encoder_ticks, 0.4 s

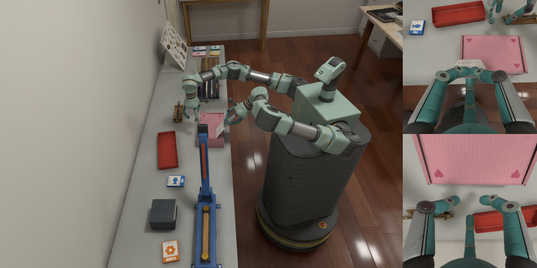R joints 101 38 -97 61 -121 116 120, 611 -340 131, 0 0 -100, 73 69 -1, 44, tips 0 -30 146, 26 15 146, -26 15 146. L joints 114 -12 -99 106 -144 97 18, 450 -191 174, 67 -20 -72, 10 -93 35, 2, tips 0 9 145, 7 -4 145, -9 -5 145. Torso joints 263. Base. Camera 779 885 1175, -12 -71 -69, -97 23 -7
3200,2486,949,2746,667,3370,3419,44,0,-30,146,26,15,146,-26,15,146,3344,1910,922,3249,404,3151,2252,2,0,9,145,7,-4,145,-9,-5,145,263,0,0,2048

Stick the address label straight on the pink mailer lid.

3201,2485,949,2744,667,3370,3417,45,0,-30,147,27,15,147,-26,15,146,3344,1911,922,3251,404,3150,2253,0,0,7,145,5,-3,144,-7,-4,144,263,-1,-67,2050
